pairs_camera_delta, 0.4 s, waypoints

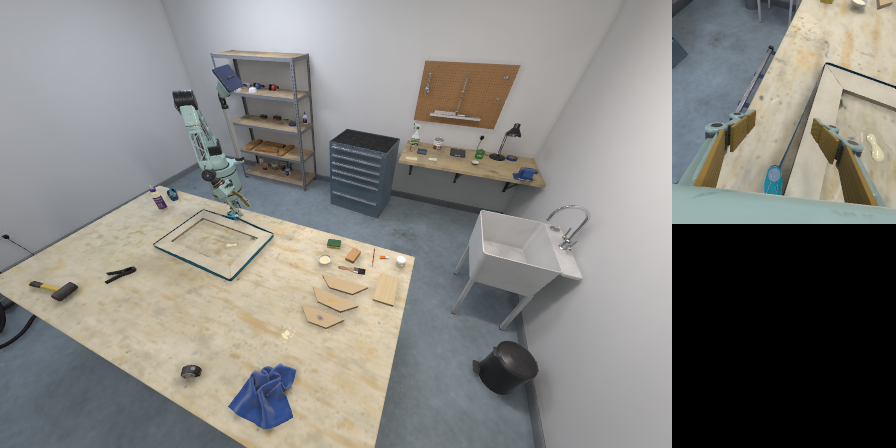R -706 -114 1855, 55 69 47, -18 64 -74, 109. Base. Camera 2171, 0 -75 -66

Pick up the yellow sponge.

position x=+1 y=+1 z=+0 rotation rx=+0.1 ry=-0.1 rz=+0.1 | base forward=+65 left=+50 turn_left=+0.0
